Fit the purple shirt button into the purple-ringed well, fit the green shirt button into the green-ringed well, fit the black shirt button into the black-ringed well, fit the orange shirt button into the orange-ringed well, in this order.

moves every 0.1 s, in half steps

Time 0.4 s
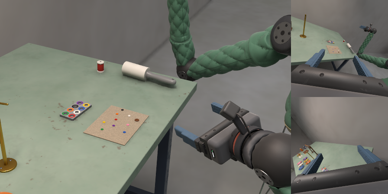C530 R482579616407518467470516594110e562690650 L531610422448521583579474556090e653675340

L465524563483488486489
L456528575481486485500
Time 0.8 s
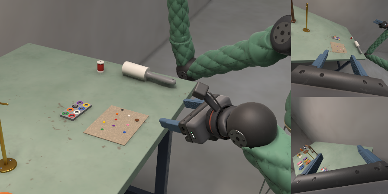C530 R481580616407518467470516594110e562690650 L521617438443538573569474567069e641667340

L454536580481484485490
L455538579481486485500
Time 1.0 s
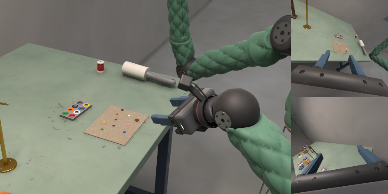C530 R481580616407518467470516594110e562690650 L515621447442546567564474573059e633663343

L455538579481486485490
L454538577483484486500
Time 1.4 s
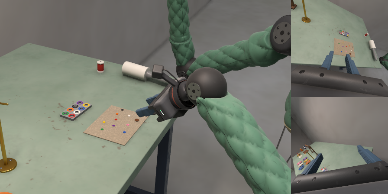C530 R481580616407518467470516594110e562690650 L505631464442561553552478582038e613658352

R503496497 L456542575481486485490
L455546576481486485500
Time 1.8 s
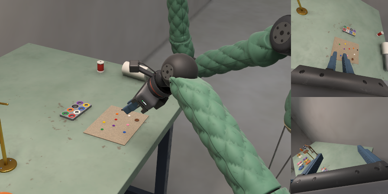C530 R481580616407518467470516594110e561689650 L494642481445574537540485590018e595653366

L458552570483486486500
L460556567483486486500
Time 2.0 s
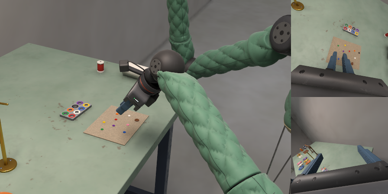C530 R481580616407518467470516594110e561689650 L489648489447580530535488593018e587651374

L463562564481484485500
L469560553481484485500
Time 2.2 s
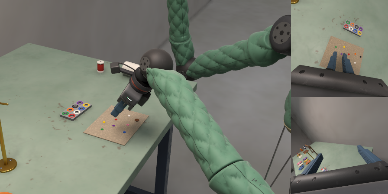C530 R481580616407518467470516594110e561689650 L485656496451584521529493596018e580650383

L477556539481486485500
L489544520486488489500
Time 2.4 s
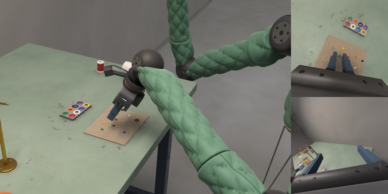C530 R481580616407518467470516594110e561689650 L482662499455588513523498597018e575648390

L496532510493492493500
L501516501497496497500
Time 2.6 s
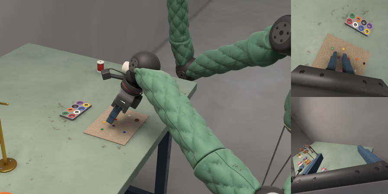C530 R481580616407518467470516594110e561689650 L482665500456589510521499598018e574648393

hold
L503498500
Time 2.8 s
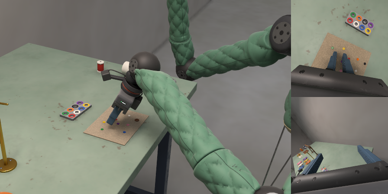C530 R482580616407518467470516594110e561689650 L482665500456589509521500598018e574649393

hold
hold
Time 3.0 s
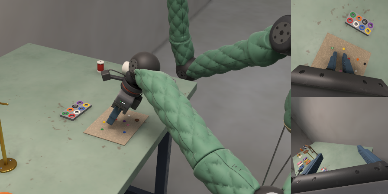C530 R482580616407518467470516594110e561689650 L482665500456589510521500598018e573649393

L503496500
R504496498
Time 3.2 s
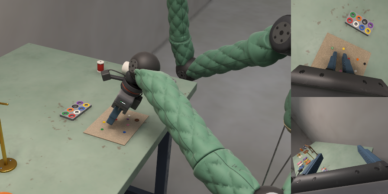C530 R481580616407518467470516594110e561689650 L482665500456589510521500598018e573649393

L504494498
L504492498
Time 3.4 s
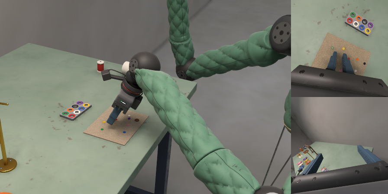C530 R482580616407518467470516594110e561689650 L482665500456589510521500598018e573649393

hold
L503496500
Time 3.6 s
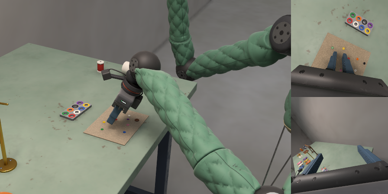C530 R482580616407518467470516594110e561689650 L482665500456589510521500598018e573648393

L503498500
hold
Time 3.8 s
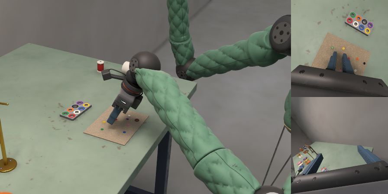C530 R482580616407518467470516594110e561689650 L482665500456589510521500598018e573649393

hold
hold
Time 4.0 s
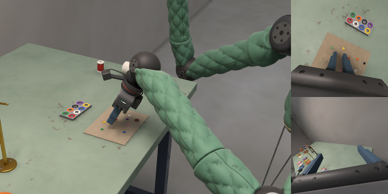C530 R482580616407518467470516594110e561689650 L482665500456589510521500598018e573649393

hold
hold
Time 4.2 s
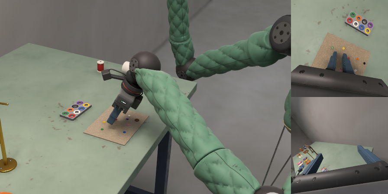C530 R482580616407518467470516594110e561689650 L482665500456589510521500598018e574649393

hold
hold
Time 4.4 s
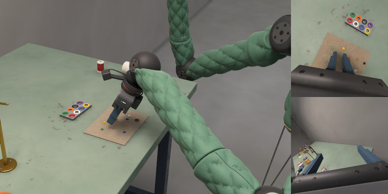C530 R482580616407518467470516594110e561689650 L482665500456589510521500598018e574649393

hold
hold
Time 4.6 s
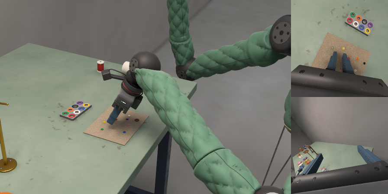C530 R482580616407518467470516594110e561689650 L482665500456589510521500598018e573649393

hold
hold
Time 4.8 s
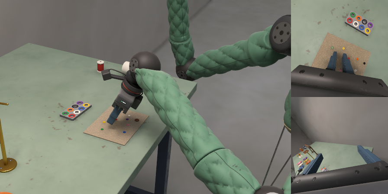C530 R482580616407518467470516594110e561689650 L482665500456589510521500598018e573649393

hold
L503490500500496500500
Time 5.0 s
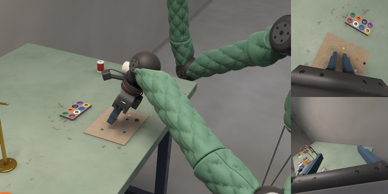C530 R482580616407518467470516594110e561689650 L482665500456589509520500598018e573649393

L506484503500492500500
L516480510499482499500
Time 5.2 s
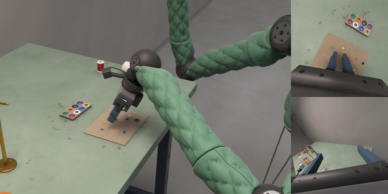C530 R482580616407518467470516594110e561689650 L483663500456590508516500599018e573648394

L526482516499472499500
L532490525500470500500
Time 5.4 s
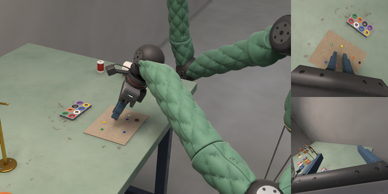C530 R482580616407518467470516594110e561689650 L485662503456590502505500600018e571647396

L537500527500470500500
L534506525499470499500
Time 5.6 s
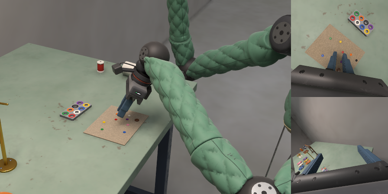C530 R482580616407518467470516594110e561689650 L489662506456590497494500600018e570648399

L527510518499470499500e485496530
L519510512500478500500e488484519
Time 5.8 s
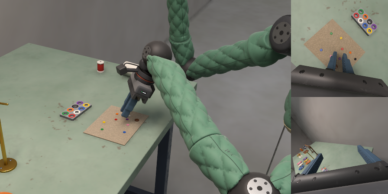C530 R482580616407518467470516594110e561689650 L492664508457590492483500599018e569647402

L510508504500488500500e492482509
L506504500e496490504
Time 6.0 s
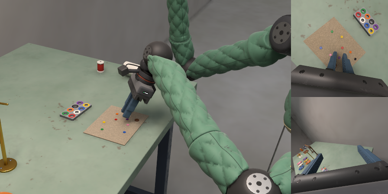C530 R482580616407518467470516594110e561689650 L492665508458590491479500598018e568645402

R503496497
hold
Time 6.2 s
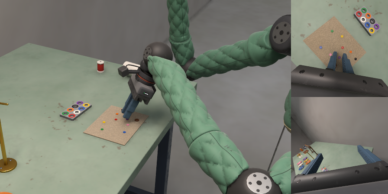C530 R482580616407518467470516594110e561689650 L492665508458590491480500598018e568644402

hold
hold
L503496500
R503496500
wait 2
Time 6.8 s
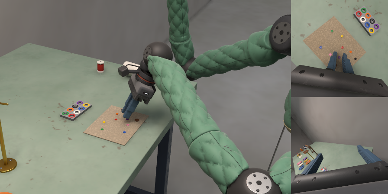C530 R481580616407518467470516594110e561689650 L492665508458590491480500598018e568644402

hold
L501504501
L502512504
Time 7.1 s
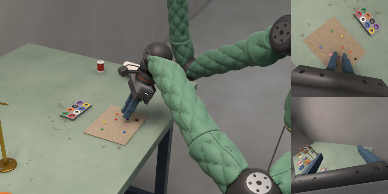C530 R481580616407518467470516594110e561689650 L492666508458590491480500598018e568645402

L500514503
L501510499
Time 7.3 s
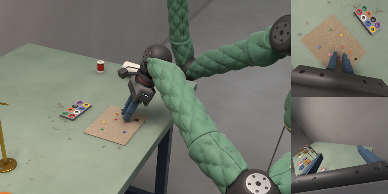C530 R481580616407518467470516594110e561689650 L492667509458590491480500598018e568646403

L503506497
L503502500
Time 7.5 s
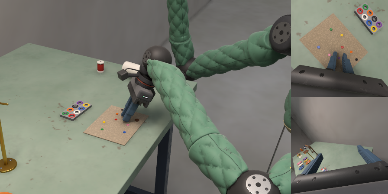C530 R481580616407518467470516594110e561689650 L492669509458590491480500598018e568646402

L503500500
L503500500500500500497
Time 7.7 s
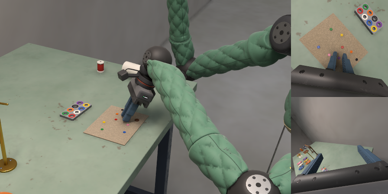C530 R482580616407518467470516594110e561689650 L492669509458590491480500598018e568646402

hold
hold
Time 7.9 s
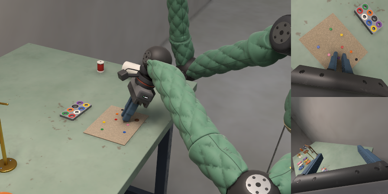C530 R481580616407518467470516594110e561689650 L492669509458590491480500598015e568646402

L503500497500500500497
hold
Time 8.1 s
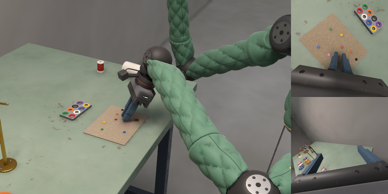C530 R481580616407518467470516594110e561689650 L492669509457590491480500598013e568646402

L503500497500500500497
hold
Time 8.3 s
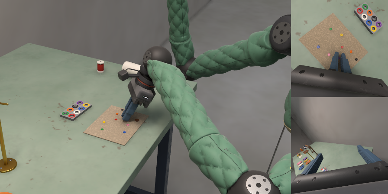C530 R481580616407518467470516594110e561689650 L492669509457590491480500598009e568646402

L501500499500500500497
hold
hold
